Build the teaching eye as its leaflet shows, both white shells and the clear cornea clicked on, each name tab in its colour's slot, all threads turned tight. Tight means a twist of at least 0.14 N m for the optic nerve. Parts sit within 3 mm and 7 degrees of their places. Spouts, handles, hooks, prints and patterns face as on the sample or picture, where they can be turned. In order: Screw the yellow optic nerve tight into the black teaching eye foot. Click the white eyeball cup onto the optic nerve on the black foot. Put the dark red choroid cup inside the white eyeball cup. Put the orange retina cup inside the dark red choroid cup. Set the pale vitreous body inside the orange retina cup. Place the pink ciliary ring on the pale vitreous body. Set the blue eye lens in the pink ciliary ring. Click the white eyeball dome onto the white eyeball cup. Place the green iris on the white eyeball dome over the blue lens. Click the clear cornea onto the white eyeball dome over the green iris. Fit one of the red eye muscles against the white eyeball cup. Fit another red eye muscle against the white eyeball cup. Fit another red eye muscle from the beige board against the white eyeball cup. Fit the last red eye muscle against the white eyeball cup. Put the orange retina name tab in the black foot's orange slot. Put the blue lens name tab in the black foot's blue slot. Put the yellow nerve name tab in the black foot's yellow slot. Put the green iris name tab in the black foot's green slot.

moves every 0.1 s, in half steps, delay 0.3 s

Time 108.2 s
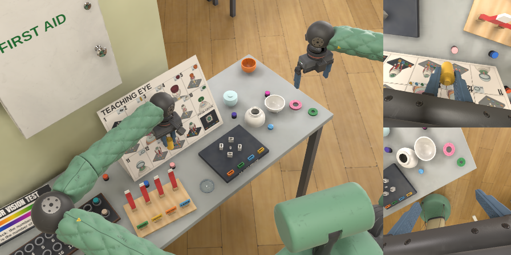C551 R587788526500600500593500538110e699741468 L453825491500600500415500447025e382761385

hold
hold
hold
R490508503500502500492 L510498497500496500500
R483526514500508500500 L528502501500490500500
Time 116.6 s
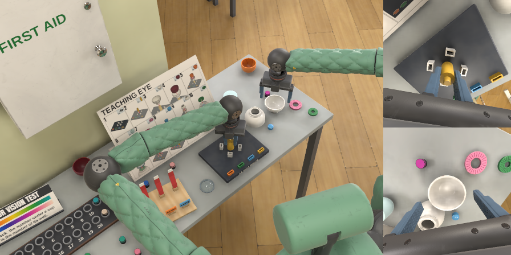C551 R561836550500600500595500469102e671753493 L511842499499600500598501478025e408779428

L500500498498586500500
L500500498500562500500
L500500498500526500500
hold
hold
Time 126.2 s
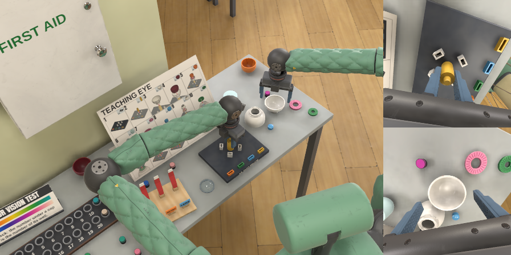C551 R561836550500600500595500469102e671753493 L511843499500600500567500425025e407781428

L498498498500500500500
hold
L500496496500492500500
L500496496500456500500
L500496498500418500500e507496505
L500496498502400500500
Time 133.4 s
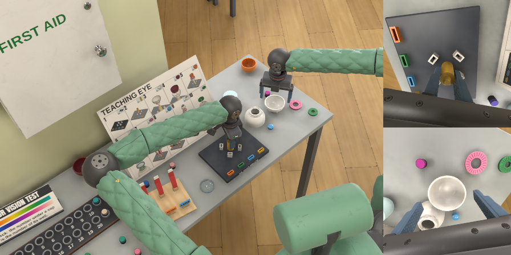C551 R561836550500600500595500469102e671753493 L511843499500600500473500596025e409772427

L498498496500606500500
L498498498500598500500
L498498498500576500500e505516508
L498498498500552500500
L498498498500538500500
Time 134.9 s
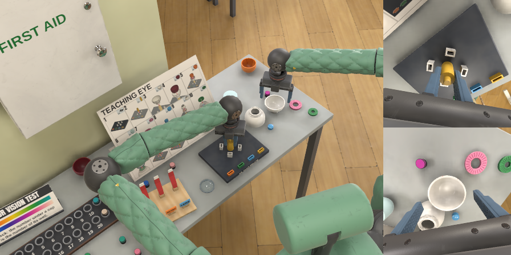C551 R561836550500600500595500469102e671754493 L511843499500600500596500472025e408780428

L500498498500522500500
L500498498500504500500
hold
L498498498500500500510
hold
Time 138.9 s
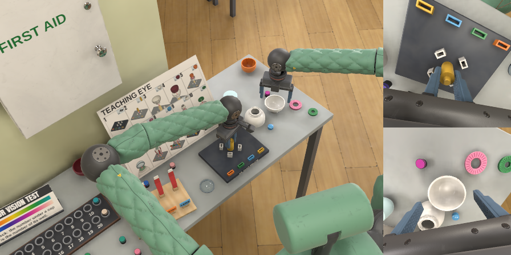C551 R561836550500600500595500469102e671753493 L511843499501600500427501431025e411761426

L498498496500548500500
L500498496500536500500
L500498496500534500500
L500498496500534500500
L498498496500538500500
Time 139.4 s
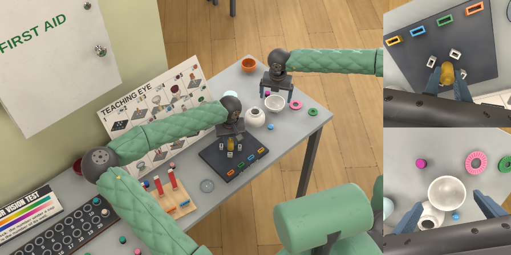C551 R561836550500600500595500469102e671753493 L511843499501600500400501492025e410765427

L498498496500562500500e503516508
L498498496500588500500
L498498496500602500500e503526510
L498498496500598500500
L498498496500574500500
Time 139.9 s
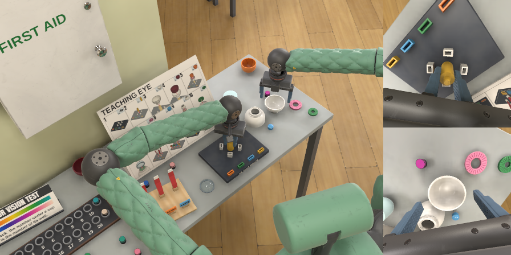C551 R561836550500600500595500469102e671753493 L511843499500600500407501538025e409768427

L498498496500550500500e505514508
L498498496500536500500
L498498496500534500500
L498498496500534500500
L498498496500538500500
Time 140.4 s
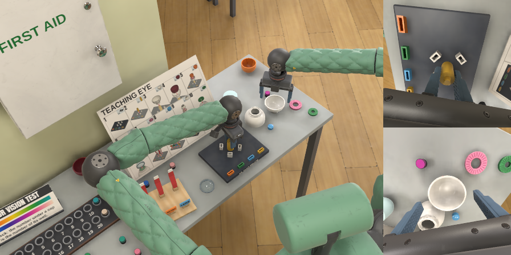C551 R561836550500600500595500469102e671753493 L511843499500600500452500588025e409771427

L498498496500562500500e505514508
L498498496500584500500
L498498496500570500500
L498498496500546500500
L498498496500538500500e505508506
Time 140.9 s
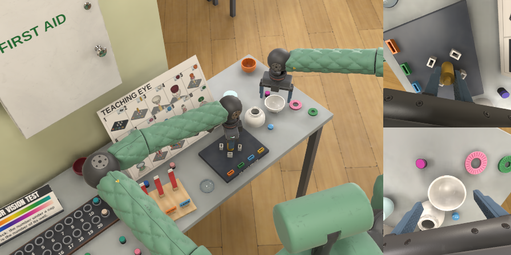C551 R561836550500600500595500469102e671753493 L511843499500600500497500600025e408773428

L498498496500534500500
L498498496500534500500
L498498496500538500500
L498498498500562500500e505514508
L498498498500588500500
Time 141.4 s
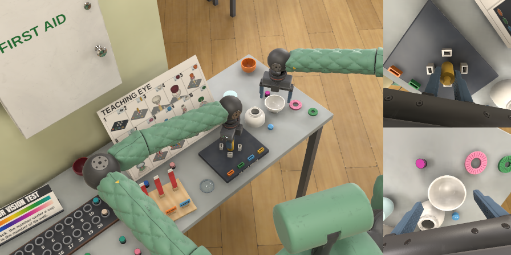C551 R561836550500600500595500469102e671753493 L511843499500600500539500592025e408775428

L498498498500600500500
L498498498500596500500e503518506
L498498496500572500500
L498498496500550500500
L498498498500538500500
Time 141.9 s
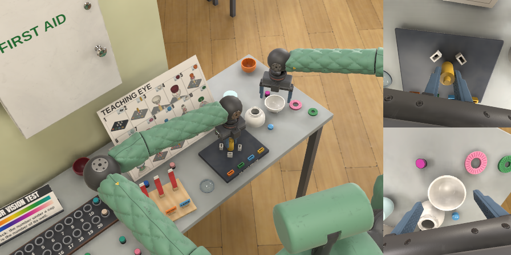C551 R561836550500600500595500469102e671753493 L511843499500600500589500545025e408778428

L498498498500534500500
L498498498500534500500
L498498498500538500500e505508506
L498498498500560500500
L498498498500586500500e505512506
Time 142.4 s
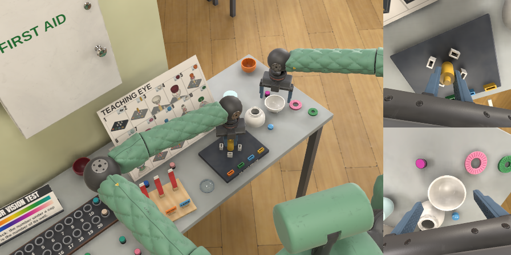C551 R561836550500600500595500469102e671753493 L511843499500600500600500502025e408779428

L498498498500600500500
L498498498500596500500
L498498498500558500500
L498498498500522500500e505506506
L500498498500496500500
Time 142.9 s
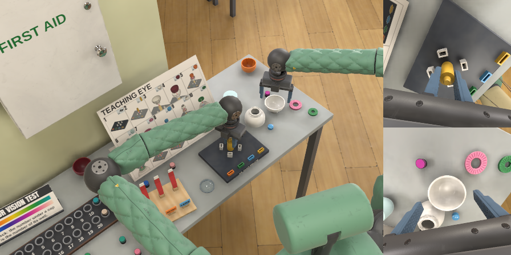C551 R561836550500600500595500469102e671753493 L511843499500600500578500437025e407781428

hold
hold
hold
hold
L498496498500500500510
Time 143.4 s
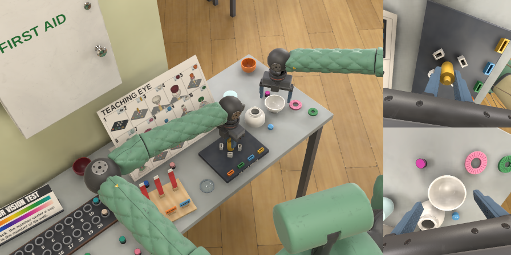C551 R561836550500600500595500469102e671753493 L511843499500600500568500426025e407782428

L498494498500492500500
L500494498500456500500
L500494496500416500500
L500496496500398500500e504498504
L500496498500402500485
L500496498500438500500
L500498498500478500500
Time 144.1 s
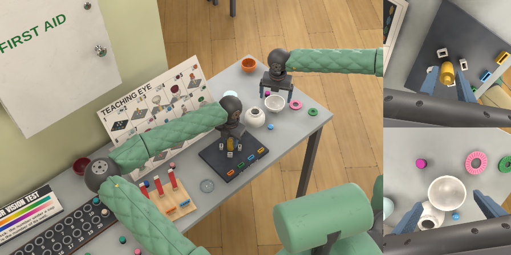C551 R561836550500600500595500469102e671753493 L511842499500600500588500452035e407781428

hold
hold
L498498496500500500493
L498498496500500500504
hold
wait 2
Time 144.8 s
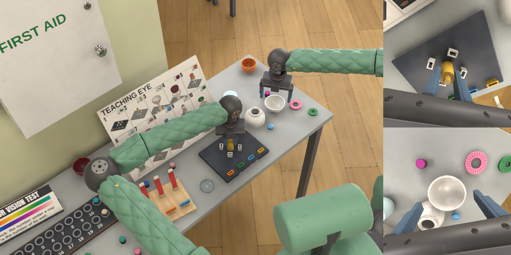C551 R561836550500600500595500469102e671753493 L511842499500600500600500496025e408780428

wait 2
L500500496500508500500
L500502496500516500500
L500502496500518500500
L498502496500520500500
L498502496500520500500
L498502496500518500500e505508506
L498502496500516500500
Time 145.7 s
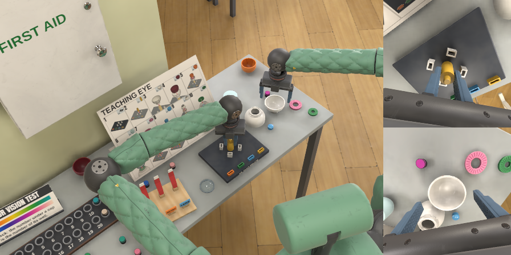C551 R561836550500600500595500469102e671753493 L511842499500600500599500488025e407781428

L498502496500512500500
L498502496500508500500
L498502496500508500500
L498502496500508500500
L498502496500508500500
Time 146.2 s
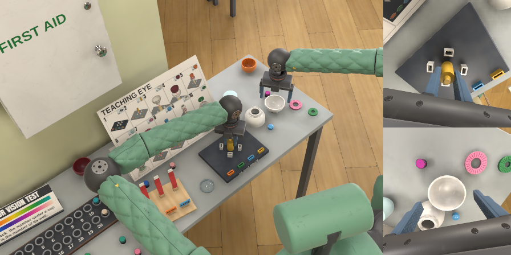C551 R561836550500600500595500469102e671753493 L511842499500600500597500474025e407781428

L498502496500508500500
L498502496500508500500
L498502496500508500500
L498502496500508500500
L498502496500508500500
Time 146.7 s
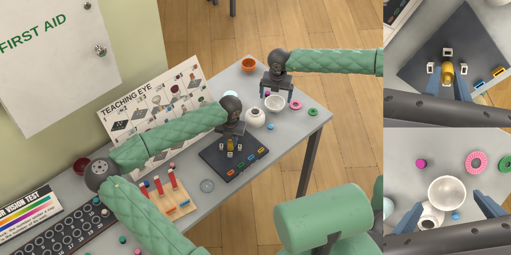C551 R561836550500600500595500469102e671753493 L511842499500600500595500469025e407781428

L498502496500508500500
L498502496500512500500
L498502496500518500500
L500498498500496500500
hold
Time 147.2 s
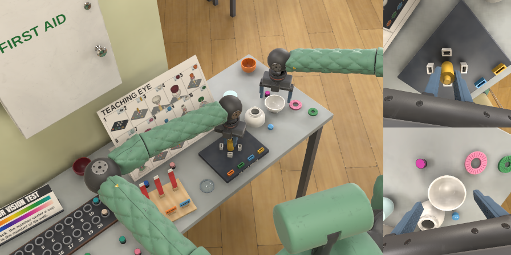C551 R561836550500600500595500469102e671753493 L511842499500600500593500463025e407781428

hold
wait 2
L500498498500500500500
L500500498500502500500
hold
hold
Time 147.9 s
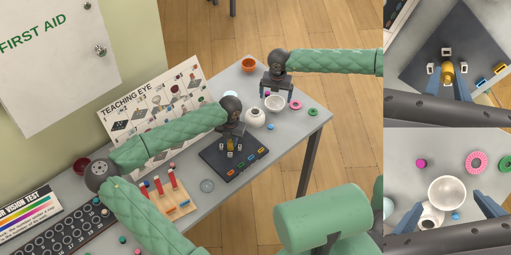C551 R561836550500600500595500469102e671753493 L511842499500600500593500462025e407782428

L500500498500502500500
L500500498500504500500
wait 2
L500500498500504500500
hold
L500500498500504500500
hold
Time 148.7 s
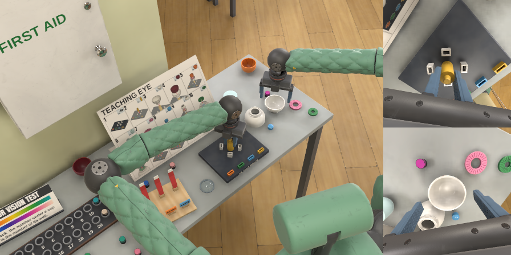C551 R561836550500600500595500469102e671753493 L511842499500600500592500461025e407782428

hold
L500500498500504500500
hold
L500500498500504500500
hold
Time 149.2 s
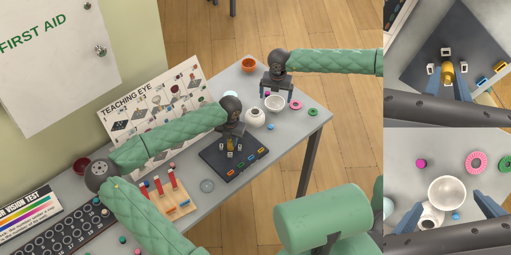C551 R561836550500600500595500469102e671753493 L511842499500600500591500459025e407782428

hold
L500500498500504500500
hold
L500500498500504500500
hold
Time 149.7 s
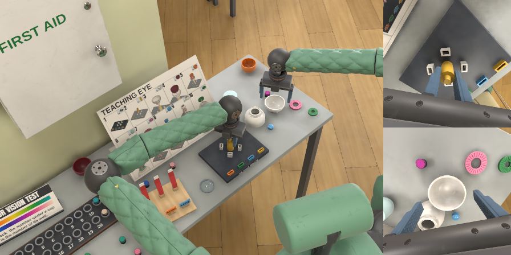C551 R561836550500600500595500469102e671753493 L511842499500600500591500458025e407782428

hold
L500498498500500500500
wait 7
R500498498 L500498498500500500512
R500506498
R500516498
R500528498
R500534498 L498496496
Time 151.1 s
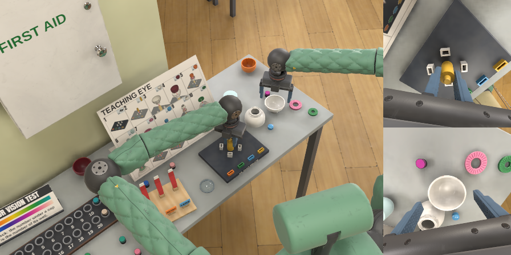C551 R561836550500600500595500469102e671753493 L511842499500600500590500457025e407782428

R500526498
R500516498500500500460 L498494498
R500506498500500500460 L500486498502502500500
R500500498500500500460 L498470498
R498496498500500500460 L491442495
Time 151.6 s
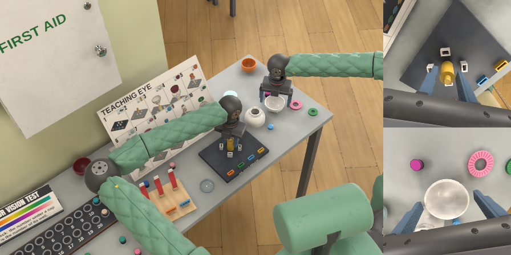C551 R561844550500600500595500469102e671757495 L511842499500600500590500457037e407782428

R498496496500500500490 L479418488500498500500
R500496496500500500490 L451406475500490500500e472462465
R500496496502500500490 L426410463500480500500e454462442
L403430453500468500500e440472423
R498494498500500500500 L391458450500458500500e435488414
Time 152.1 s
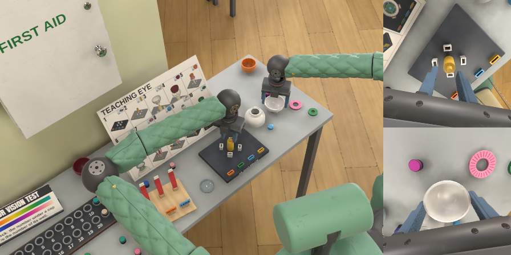C551 R561845550500600500595500469083e671757495 L509831499500600501590500457037e406777426

R498486500 L384478447498452500500e435504410
R498472498 L380490445498450500500e434512402
R495446492e488480499 L384502445500450500500e440516401
R488424483e486470497 L384508445500448500500e446518399
R468416465e476466500 L382512445500448500500e454522398
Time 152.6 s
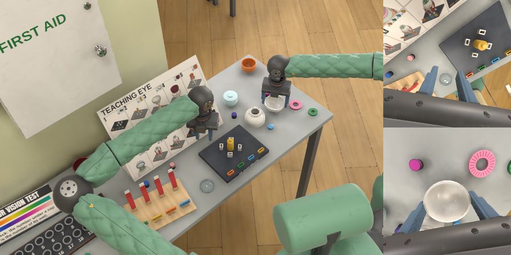C551 R561844550500600500595500469083e671757495 L484816487500600501599500487037e389770403

R449420447e464466504 L380516447500448500500e456526398
R435436434e455468508 L383520451500450500500e464528403
R429454429e447470511 L379520454498450500500e471526406
R424472423e439474514 L379520458498450500500e475526412
R422482421e435476516 L380520466500450502500e482526419
